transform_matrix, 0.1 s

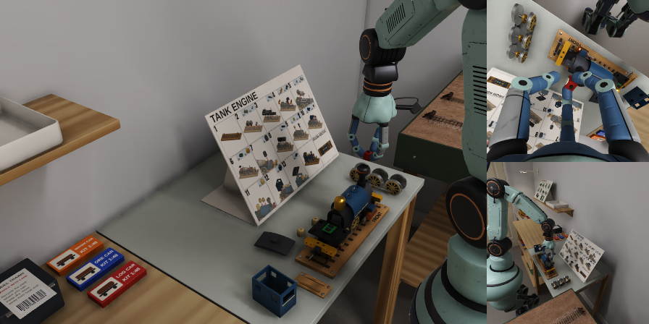R 175 -276 187, 0 0 -100, 40 92 0, 20, tips 0 -23 147, 15 8 148, -14 6 148. Base. Camera 191 708 744, 24 -82 -52, -96 -26 -3
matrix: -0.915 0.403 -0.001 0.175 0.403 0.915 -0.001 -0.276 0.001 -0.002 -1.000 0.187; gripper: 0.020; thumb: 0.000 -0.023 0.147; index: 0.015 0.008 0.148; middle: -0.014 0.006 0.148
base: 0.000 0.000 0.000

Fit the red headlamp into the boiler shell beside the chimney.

matrix: -0.925 0.379 -0.009 0.172 0.379 0.925 -0.005 -0.279 0.007 -0.008 -1.000 0.158; gripper: 0.006; index: 0.009 0.006 0.146; middle: -0.008 0.005 0.146
